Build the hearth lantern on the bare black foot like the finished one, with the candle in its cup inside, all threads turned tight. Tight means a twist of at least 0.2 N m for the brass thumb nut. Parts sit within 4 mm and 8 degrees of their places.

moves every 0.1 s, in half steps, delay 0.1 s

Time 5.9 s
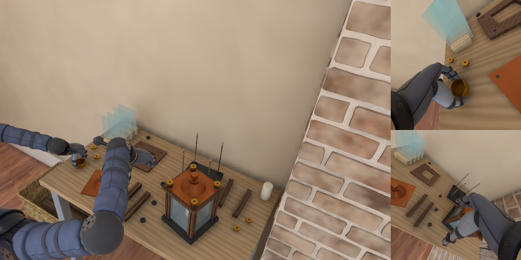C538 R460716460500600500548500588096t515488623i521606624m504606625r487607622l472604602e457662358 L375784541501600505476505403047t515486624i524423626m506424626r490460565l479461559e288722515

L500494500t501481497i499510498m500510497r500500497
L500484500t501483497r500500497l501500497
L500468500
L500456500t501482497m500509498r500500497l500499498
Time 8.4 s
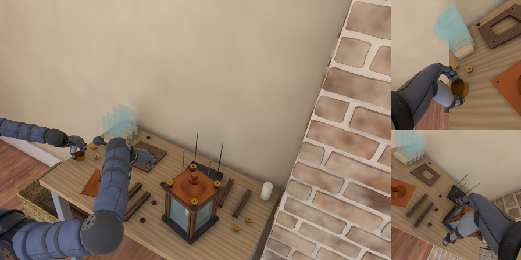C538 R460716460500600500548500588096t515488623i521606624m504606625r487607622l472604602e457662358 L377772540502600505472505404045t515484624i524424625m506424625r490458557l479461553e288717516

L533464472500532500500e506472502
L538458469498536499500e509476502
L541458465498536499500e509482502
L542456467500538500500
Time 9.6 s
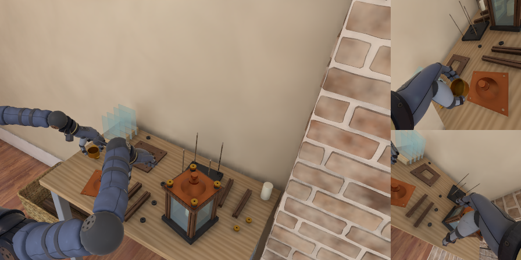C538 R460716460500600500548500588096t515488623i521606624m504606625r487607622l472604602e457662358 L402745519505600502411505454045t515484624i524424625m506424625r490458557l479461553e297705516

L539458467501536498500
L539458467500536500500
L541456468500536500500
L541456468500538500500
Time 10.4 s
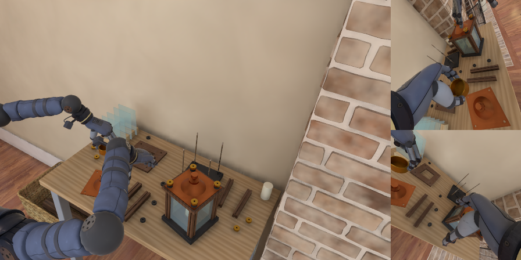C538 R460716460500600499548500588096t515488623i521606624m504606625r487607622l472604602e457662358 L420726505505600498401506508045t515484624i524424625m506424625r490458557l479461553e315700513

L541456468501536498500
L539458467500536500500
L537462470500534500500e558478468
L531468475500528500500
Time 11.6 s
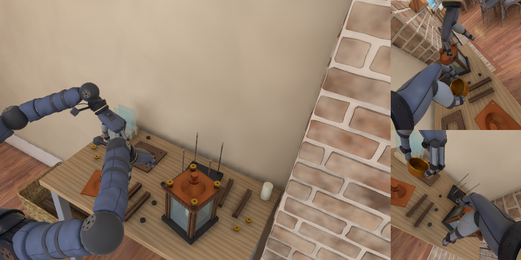C538 R460716460500600500548500588096t515488623i521606624m504606625r487607622l472604602e457662358 L433712494505600497412506548045t515484624i524424625m506424625r490458557l479461553e338694503

B500500483
B500500470
R501500496 L504500495 B500500459
R502500494 B500500449
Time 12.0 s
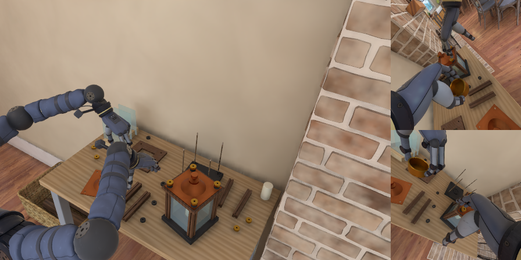C538 R464716453500600499553500585096t515488623i521606624m504606625r487607622l472604602e455662353 L439712489505600496415506553045t515484624i524424625m506424625r490458557l479461553e343694502

B500500440
L500500497 B500500433
B500500428
R500498497 L500498497 B500500425
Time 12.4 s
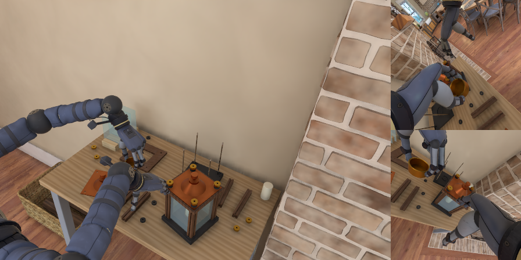C538 R474716423500600499570500571096t515488623i521606624m504606625r487607622l472604602e443662326 L458713463504600495429506570045t515484624i524424625m506424625r490458557l479461553e368694498

B500500423
B500500423
B500500426
B500500431
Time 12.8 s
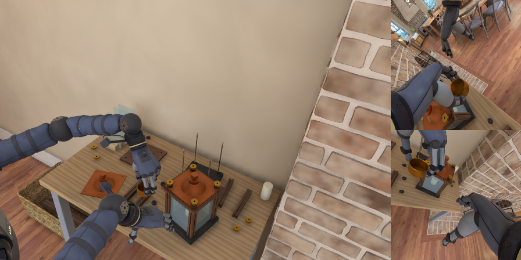C538 R478716390500600500585500553096t515488623i521606624m504606625r487607622l472604602e425662302 L471713433503600495447506584045t515484624i524424625m506424625r490458557l479461553e392694487

B500500437
B500500444
R500500503 B500500453
L499500504 B500500464
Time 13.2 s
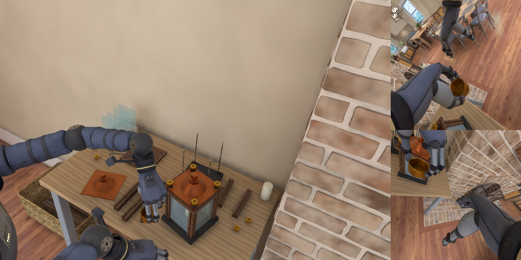C538 R475715367500600500592500539096t515488623i521606624m504606625r487607622l472604602e412662291 L476712411502600494461506592045t515484624i524424625m506424625r490458557l479461553e405694478

R499500504 B500500476
B500500488
L499498504 B503500497
R499498504 B510500501
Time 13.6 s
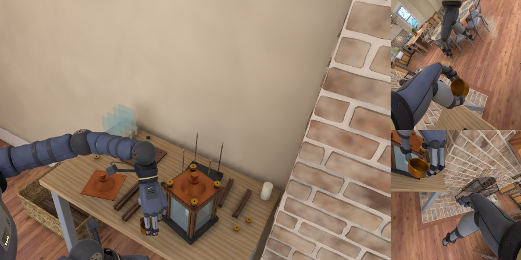C538 R474715359500600500594500533096t515488623i521606624m504606625r487607622l472604602e404662285 L477712403502600494467506594045t515484624i524424625m506424625r490458557l479461553e412694473

B521500501
B531500500
B540500500
R507504500 B548500499
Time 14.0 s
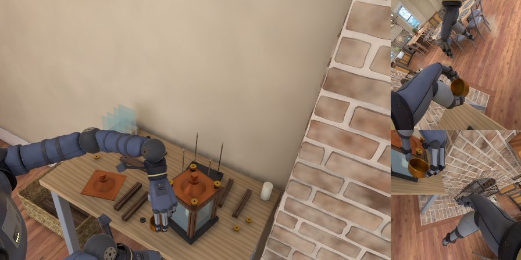C538 R486715364500600500594500534096t515488623i521606624m504606625r487607622l472604602e416662290 L489712407502600494466506594045t515484624i524424625m506424625r490458557l479461553e423694477

B555500499
B561500499
B565500499
B567500499
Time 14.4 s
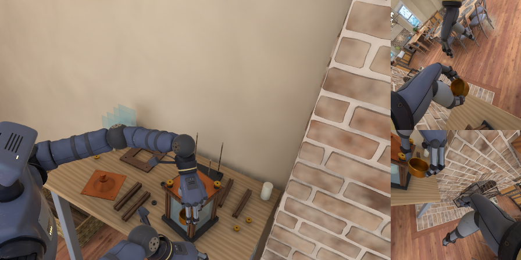C538 R507715371500600499594500533096t515488623i521606624m504606625r487607622l472604602e433662296 L510712414502600494467506594045t515484624i524424625m506424625r490458557l479461553e441694483

B567500499
B566500499
B563500499
B558500500
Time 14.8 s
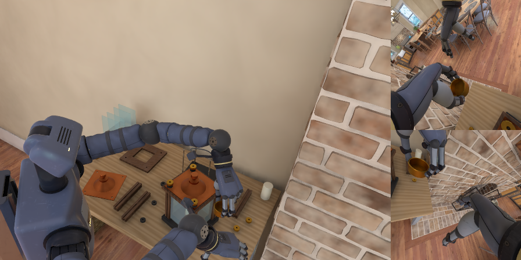C538 R538716381500600499594500533096t515488623i521606624m504606625r487607622l472604602e467662308 L541713425502600494467506594045t515484624i524424625m506424625r490458557l479461553e476694495

B553500500
B546500500
L496498499 B537500499
B528500499
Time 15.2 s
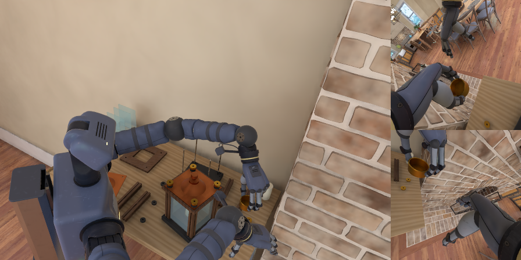C538 R558716388500600499594501533096t515488623i521606624m504606625r487607622l472604602e486662314 L561713431501600494467506594045t515484624i524424625m506424625r490458557l479461553e495694501

B518500500
hold
B501500506
B500500516
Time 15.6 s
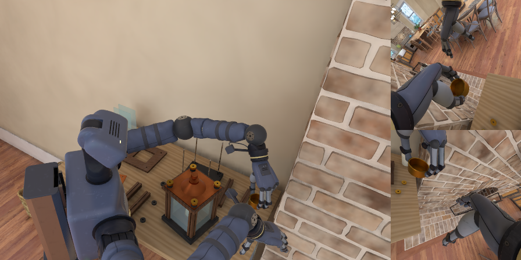C538 R562716390500600499594501533096t515488623i521606624m504606625r487607622l472604602e491662316 L565713433501600494467506594045t515484624i524424625m506424625r490458557l479461553e500694503

B500500529
R502502507 L502502507 B500500541
B500500552
L498498506 B500500560
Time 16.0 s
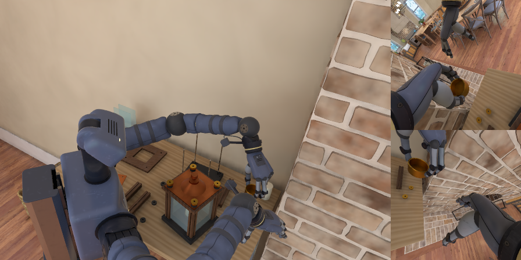C538 R564716403500600500591500542096t515488623i521606624m504606625r487607622l472604602e499662321 L563713446502600495458506591045t515484624i524424625m506424625r490458557l479461553e493694509

R498498503 B500500567
L497498500 B500500572
B500500575
B500500576
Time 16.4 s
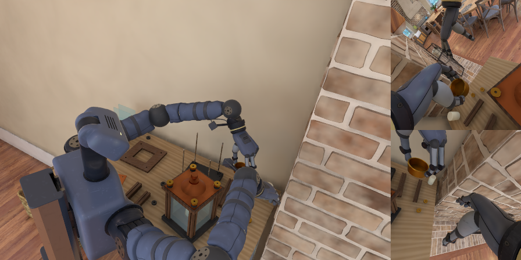C538 R565716433500600499580500560096t515488623i521606624m504606625r487607622l472604602e517662339 L555712475503600495440506580045t515484624i524424625m506424625r490458557l479461553e474694521

B500500576
L497498500 B500500574
B500500569
R498498499 L498498499 B500500561
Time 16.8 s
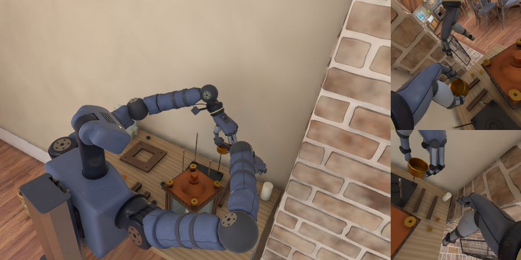C538 R559716465500600499564500577096t515488623i521606624m504606625r487607622l472604602e534662363 L539713504504600496424506564045t515484624i524424625m506424625r490458557l479461553e450694530

B500500553
B500500543
R501500496 L502498497 B500500532
B500500520
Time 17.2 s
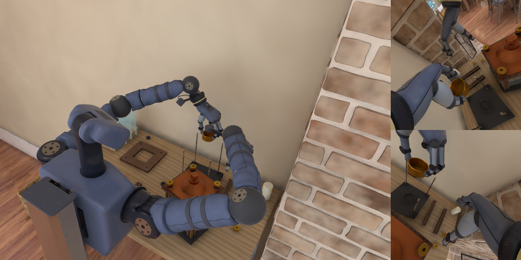C538 R550716486500600499551500586096t515488623i521606624m504606625r487607622l472604602e543662384 L525712522505600496414506551045t515484624i524424625m506424625r490458557l479461553e430694533

L501500496
R502500497 L502500494
L502500497
hold
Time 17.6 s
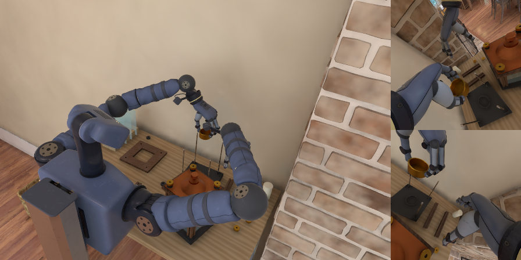C538 R549716488500600499550500587096t515488623i521606624m504606625r487607622l472604602e544662386 L524713522505600497414506550045t515484624i524424625m506424625r490458557l479461553e428694533

hold
hold
L490498493
L481500481
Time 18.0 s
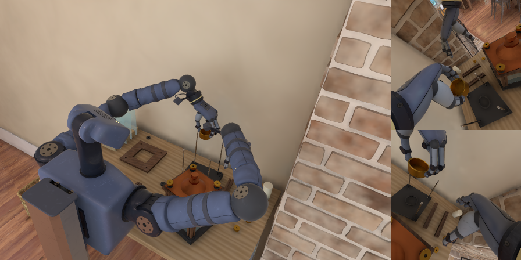C538 R550716487500600500550500587096t515488623i521606624m504606625r487607622l472604602e544662386 L523713522505600497414506550045t515484624i524424625m506424625r490458557l479461553e428694534

L469504472
L461510469
L463526475
L475548487
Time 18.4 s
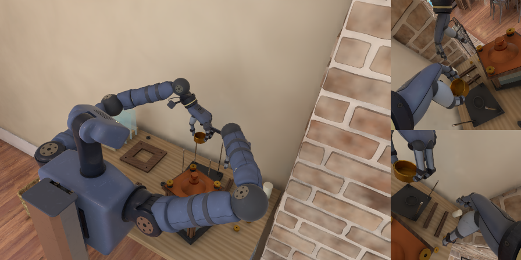C538 R549716487500600500550500587096t515488623i521606624m504606625r487607622l472604602e544662386 L516715516505600497414506550045t515484624i524424625m506424625r490458557l479461553e421697539

L496572502e483538513
L509590514e494546508
L516600519e502550504
L516602519
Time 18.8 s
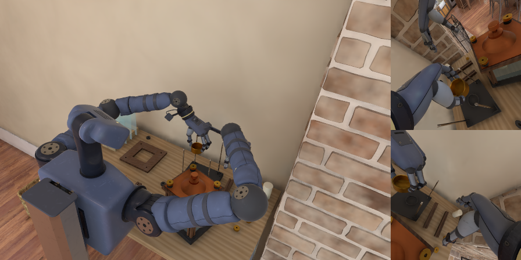C538 R550715487500600500550500587096t515488623i521606624m504606625r487607622l472604602e544662386 L516731517505600497414506550045t515484624i524424625m506424625r490458557l479461553e418704540

L516602519
L517600517
L517600517
L517600517e508550489
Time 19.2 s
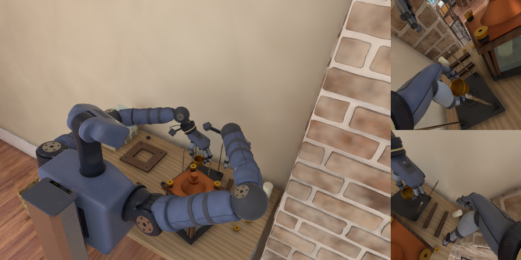C538 R550716487500600500550500587096t515488623i521606624m504606625r487607622l472604602e544661386 L520756522505600496414506550045t515484624i524424625m506424625r490458557l479461553e420720539

L515590516e511540488
L512576514
L508552509
L504532505
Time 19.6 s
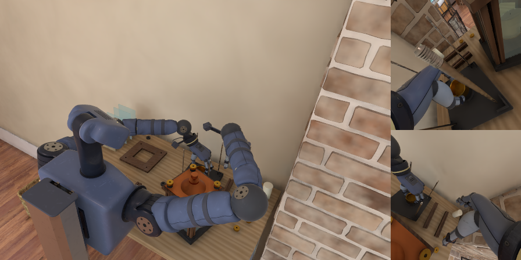C538 R549716487500600499550500587096t515488623i521606624m504606625r487607622l472604602e544662386 L523772525505600496414506550045t515484624i524424625m506424625r490458557l479461553e422726537

L500514503
hold
L500498500
hold
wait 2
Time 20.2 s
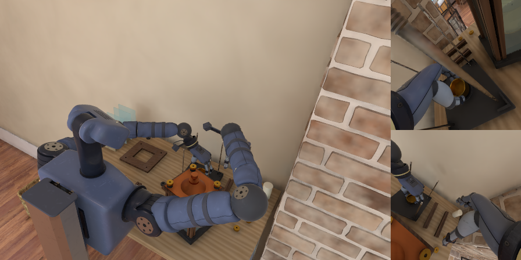C538 R550716487500600500550500587096t515488623i521606624m504606625r487607622l472604602e544662386 L524775525505600497414506550045t515484624i524424625m506424625r490458557l479461553e423729536

hold
L500500500503500500500
hold
L500502500503500500500
L498504499503500500500
L498502499503500500500
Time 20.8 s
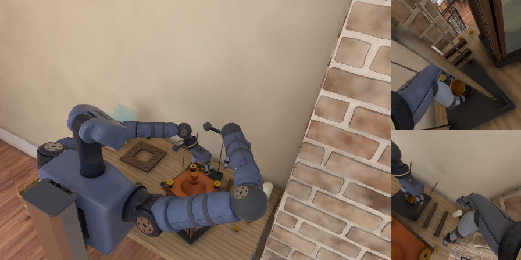C538 R550716487500600500550500587096t515488623i521606624m504606625r487607622l472604602e544662386 L524776525505600499414505550045t515484624i524424625m506424625r490458557l479461553e423729536

L500502500
L500504500
L498508499
L497510500
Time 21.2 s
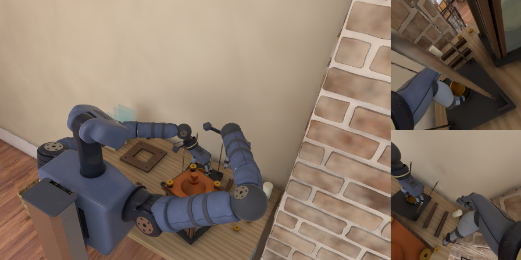C538 R550716487500600500550500587096t515488623i521606624m504606625r487607622l472604602e544662386 L524777525506600500414505550045t515484624i524424625m506424625r490458557l479461553e423729536

L499510502
L500508500
L501506498
hold
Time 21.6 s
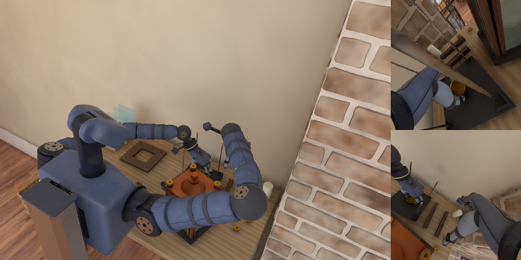C538 R549716487500600500550500587096t515488623i521606624m504606625r487607622l472604602e544662386 L524779525506600500414505550045t515484624i524424625m506424625r490458557l479461553e423730536

L500500500
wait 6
Ri501500500r500492501l500499501
Ri502500500m501500500r500462496l502480507
Rm502500500r502437471l505448498
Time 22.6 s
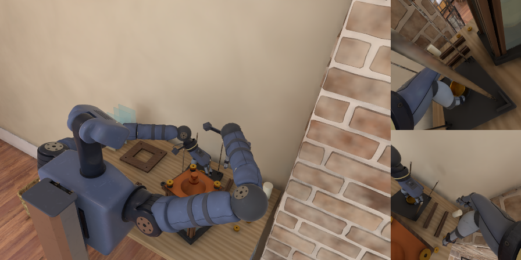C538 R549716487500600500550500587096t515488623i522605624m504606625r487602622l472603603e544662386 L524779525506600500414505550045t515484624i524424625m506424625r490458557l479461553e423730536

Ri502500500m502500500r502446450l507437471
Rr502473451l505458452
Rr501495472
Rl500500482
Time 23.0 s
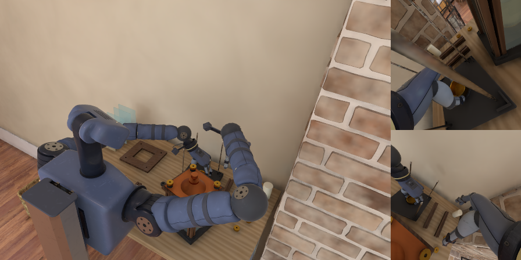C538 R549716487500600500550500587096t515488623i524605624m506606625r489540576l479538579e544662386 L524779525506600500414505550045t515484624i524424625m506424625r490458557l479461553e423730536

hold
Rt500508501i500489501m500492500r500500498l501500498 Lt500491499i499505499m500505499l500500501
Rt500512501i500485501m500488500r500500499 Lt500501500i500501500m500501500l500500501
Rt500512501i500487500m500488500 Lt500501500i500498500m500498500l501500500
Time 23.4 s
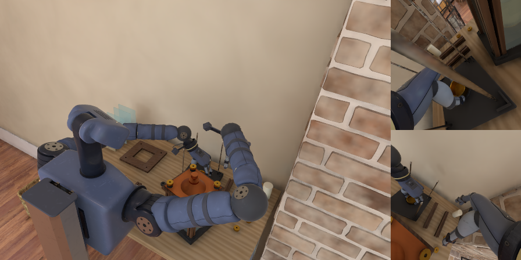C538 R549716487500600500550500587093t515492624i524599626m506602625r490540566l479539560e544662386 L524779525506600500414505550045t515484624i524424625m506424625r490458557l479461554e423730536

Rt500512500i500489500m500488500 Lt500502500i500497500m500497500l501500500
Rt500512500i500495500m500488500 Lt500503500i500496500m500496500
Rt500506500i500495500m500495500 Lt500507500i500493500m500492500r500501502l500500501
Rt500505500i500497500m500495500 Lt500507500i500492500m500492500r500501504l500500503
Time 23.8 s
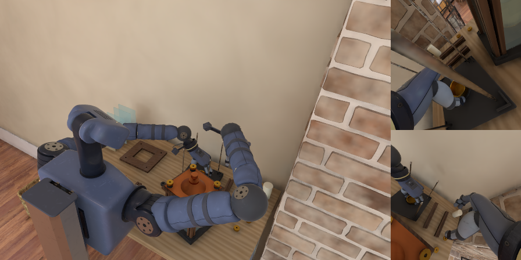C538 R549716487500600500550500587067t515506624i524586625m506588625r490540566l479539560e544662386 L524779525506600500414505550051t515487624i524421625m506421625r490458557l479461554e423730536

Rt500509500i500495500m500496500r500500499l500500499
Rt500502500i500499500m500497500r500501500 Lm500497500
Rt500508500i500495500m500495500r500500499 Lr500500502l500500502
R504504501t500497500i500501500m500501500r500500501 L500498500
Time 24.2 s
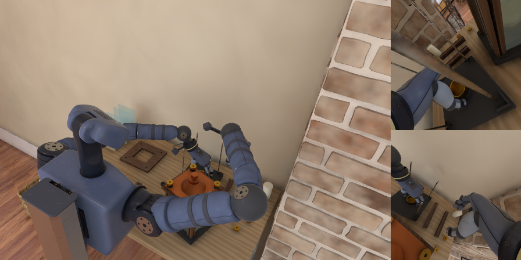C538 R549716487500600500550500587054t515514624i524582625m506583625r490540566l479539559e544662386 L524779525506600500414505550065t515494624i524413625m506414625r491459561l479461556e423730536

R512512504498502499500 L500492500r500500502l500500502
R526526509498504496500 L494478501500498500500r499500502
R543542517498506493500 L485464504500494497500
R556556522496508492500 L470452507499490494500r500500502l500499501
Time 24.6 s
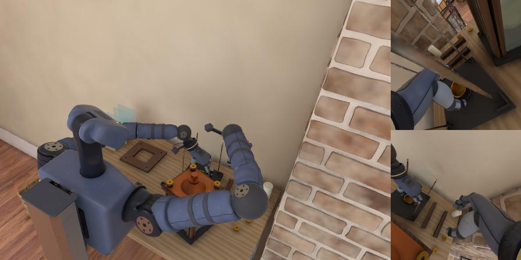C538 R553719488502600499551500586057t515511624i524583625m506583625r490540566l479539559e544662387 L523777525506600500413505550066t515494624i524413625m506413625r490459563l479462559e422729536

R567566524496510489500 L454440511497484490500r500500502e431470536
R573570526496510489500 L441432516498478486500e411468539
R575572526496510489500 L429428515496474485500
R575574526497512488500 L427428515495472484500
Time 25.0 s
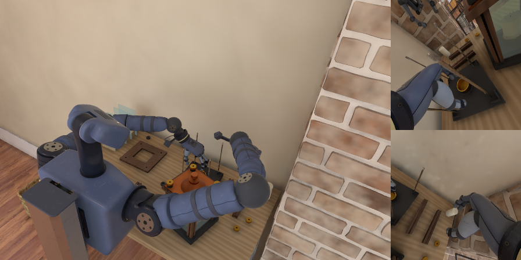C538 R567732493508600495557500582057t515511624i524583625m506584625r490540566l479539559e547662397 L514764528513599500409512539066t515494624i524413625m506413625r490459565l478461560e408724544

R575574526497512488500 L427428515496472485500
R575572526496510489500 L427430515496472485500
R577572527496510489500e522542564 L424438516496472485500
R573568526497510488500e524552555 L418452517496472485500
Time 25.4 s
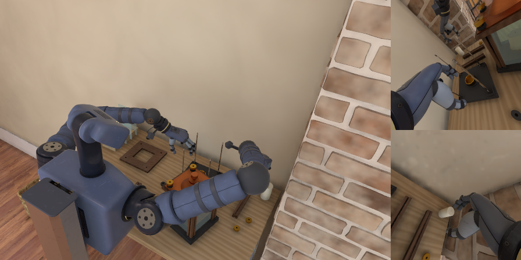C538 R584748499515598490563498577057t515511624i524583625m506584625r490540566l479539559e551666412 L499748531525597502405525518066t515494624i524413625m506413625r490459566l478461560e386719548

R563562522498510489500 L411468519496474485500
R550546517499508492500 L405482521495474484500
R532528511499504494500 L400494521495472484500
R517514507500502497500 L403500520496474485500
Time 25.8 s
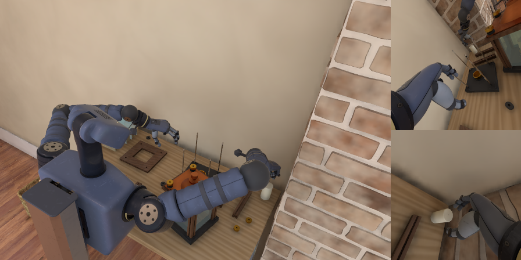C538 R599763504521597486568496573057t515511624i524583625m506584625r490540567l479539559e555676425 L477740537538592506408538495066t515494624i524413625m506413625r490459566l478461560e355719543

L415500517498476486500e398494452
L435502514499482492500e424492459
L458502509499488494500e453498470
L478502506
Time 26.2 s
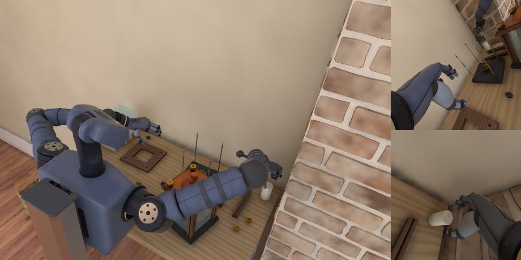C538 R600764504522596485569495572057t515511624i524583625m506584625r490540566l479539559e555677426 L462740540545589511413546481066t515494624i524413625m506413625r490459566l478461560e340719535

hold
hold
hold
hold
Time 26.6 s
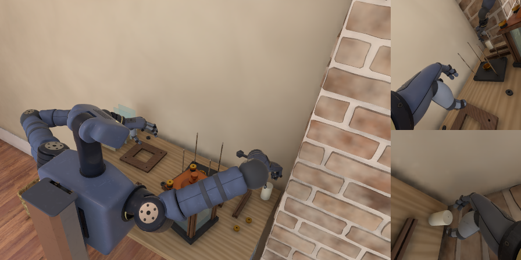C538 R600764504522597486569495572057t515511624i524583625m506584625r490540566l479539559e555677426 L459740541545588512414547478066t515494624i524413625m506413625r490459566l478461560e336719533

hold
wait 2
R499506502501506498500
R498512503501512498500
R498520503500512500500
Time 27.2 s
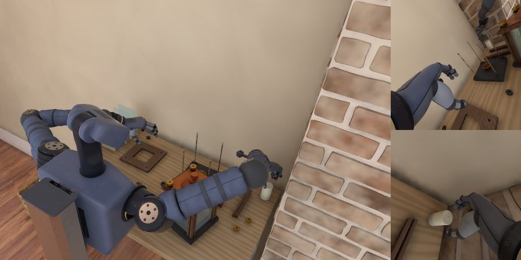C538 R600764504522596486570495571057t515511624i524583625m506584625r490540566l479539559e555677427 L459740541545588512414547478066t515494624i524413625m506413625r490459566l478461560e336719533

R499524504500510500500
R500526503
R500526500500502500500
R501520498
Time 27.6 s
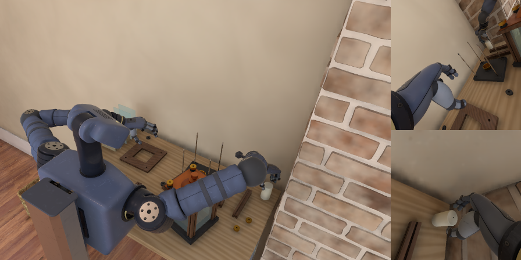C538 R600770505521596484575494566057t515511624i524583625m506584625r490540567l479539559e555680431 L459740541545588512414547478066t515494624i524413625m506413625r490459566l478461560e336719533

R500514500
hold
hold
R498500499
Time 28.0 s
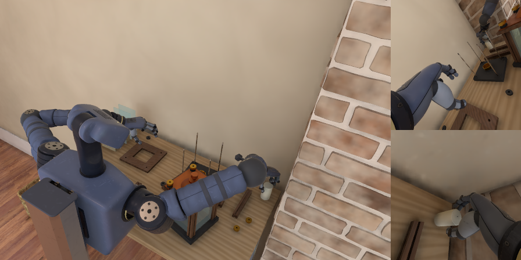C538 R600772505521596484575494566057t515511624i524583625m506584625r490540566l479539559e555681432 L459740541545588512414547478066t515494624i524413625m506413625r490459566l478461560e336719533

hold
hold
hold
Rt500505500i500495500m500495500
hold
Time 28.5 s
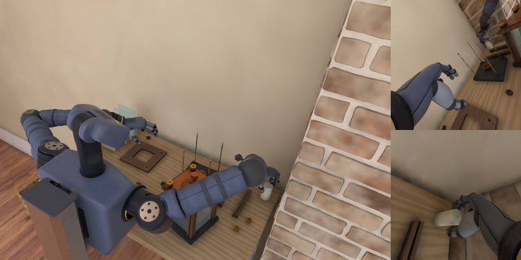C538 R600773505521596484575494566057t515511624i524583625m506584625r490540566l479539559e555681432 L459740541545588512414547478066t515494624i524413625m506413625r490459566l478461560e336719533

Rt500505500i500495500m500495500
Rt500504500i500495500m500495500
Rt500504500i500495500m500495500
Rt500504500i500495500m500495500
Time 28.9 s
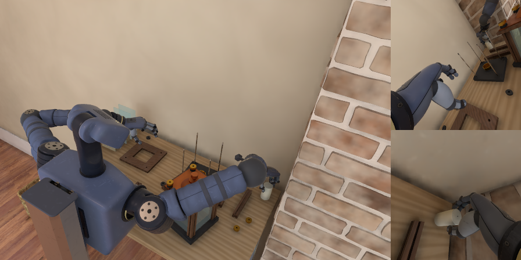C538 R600773505521596484575494566045t515517624i524576625m506577625r490540566l479539559e555681432 L459740541545588512414547478066t515494624i524413625m506413625r490459566l478461560e336719533

Rt500504500i500495500m500495500
R500500500t500501500i500499500m500495500
Rt500506499i500497499m500498499r500500499
Rt501513498i499495499m500496498r500500497l500501498
Rt501519496i499492498m500493497l501500497
Rt501517497r500500497l501501497
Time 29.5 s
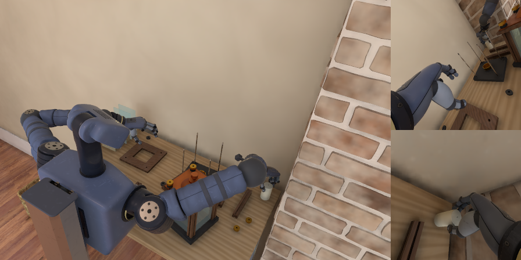C538 R600773505521596484575495566038t515520624i524573625m506573625r490540565l479539558e555681432 L459740541545588512414547478066t515494624i524413625m506413625r490459566l478461560e336719533

R500494500t501517496i499490498m500491497r500500497l501501498
R500482500m500491498r500500497l501500498
R500468500r500500497l500500498
R498456499r500500497l500500498
